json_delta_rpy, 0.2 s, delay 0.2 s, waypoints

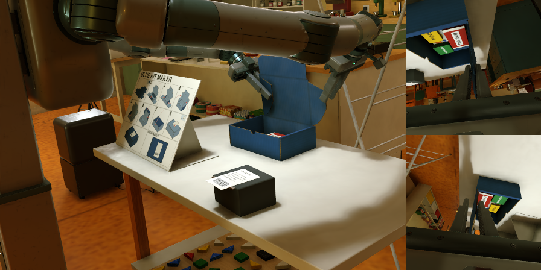R 798 -126 184, 5 57 -82, -99 -5 -10, 22. L 773 117 162, 9 -80 -59, 100 5 8, 11. Base. Camera -246 -1100 516, 49 82 -29, 84 -54 -10

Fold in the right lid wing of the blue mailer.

{"right": {"position": {"x": 52.8, "y": -0.3, "z": 6.8}, "rotation": {"roll": -6.4, "pitch": -7.8, "yaw": -0.6}}, "left": {"position": {"x": 0.1, "y": -0.1, "z": -0.3}, "rotation": {"roll": -0.3, "pitch": 0.1, "yaw": 0.1}, "grip": 0.05}, "base": {"forward": 0.2, "left": 0.8, "turn_left": 0.0}}
